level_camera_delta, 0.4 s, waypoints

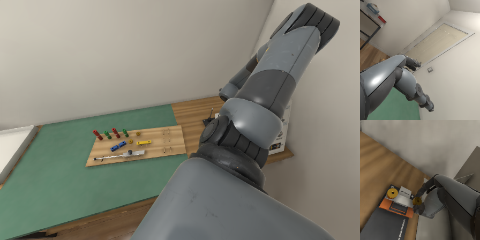R 344 553 527, -1 100 -2, 100 1 6, 10, tips 17 26 123, 25 62 125, 6 45 64, -14 43 56. L -517 130 -70, -25 2 97, 96 -11 26, 96, tips 17 13 122, 29 -106 123, 6 -107 125, -18 -107 121. Base. Head -57 48. Camera 1477, 0 74 67, 100 0 0

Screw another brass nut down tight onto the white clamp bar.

R499508500499500500490t503514496i499487495m500500500r500500500 L500500500 B500500500 E501500
